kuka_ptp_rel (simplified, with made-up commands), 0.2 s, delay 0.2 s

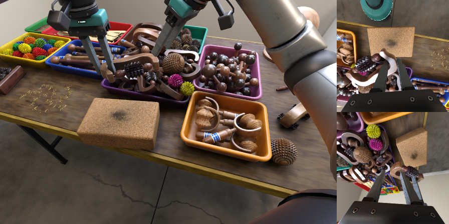R joints 59 44 -31 108 73 -101 12, 470 -163 266, 38 32 -87, -57 82 6, 43. L joints 97 8 -90 59 98 -94 29, 491 -10 222, -4 -4 -100, 38 92 -5, 24. Torso joints 207. Camera 82 -28 492, 60 -23 -77, -36 -93 0

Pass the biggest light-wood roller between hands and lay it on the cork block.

R: PTP_REL {A1 -1.58, A2 2.38, A3 1.92, A4 1.01, A5 1.95, A6 0.18, A7 -0.55}
R: GRIP(79.6)
L: PTP_REL {A1 -2.54, A2 3.54, A3 -0.87, A4 3.70, A5 -1.98, A6 1.28, A7 -6.46}
L: GRIP(0.0)
